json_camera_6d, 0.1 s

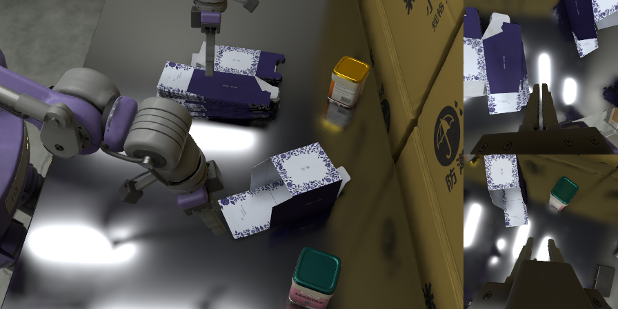R -25 102 773, 27 53 80, 18 79 -59, 30. L -49 -188 1047, -5 81 59, 1 59 -81, 4. Camera 877, 2 -62 -78
{"right": {"position": [-0.025, 0.102, 0.773], "rotation": [0.946, -0.303, -0.116, 0.181, 0.790, -0.585], "gripper": 0.030}, "left": {"position": [-0.049, -0.188, 1.047], "rotation": [0.998, 0.037, 0.042, 0.012, 0.589, -0.808], "gripper": 0.004}}

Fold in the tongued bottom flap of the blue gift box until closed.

{"right": {"position": [-0.005, 0.095, 0.811], "rotation": [0.886, -0.412, -0.212, 0.229, 0.787, -0.573], "gripper": 0.030}, "left": {"position": [-0.019, -0.157, 1.056], "rotation": [0.996, 0.089, 0.013, -0.030, 0.469, -0.883], "gripper": 0.000}}
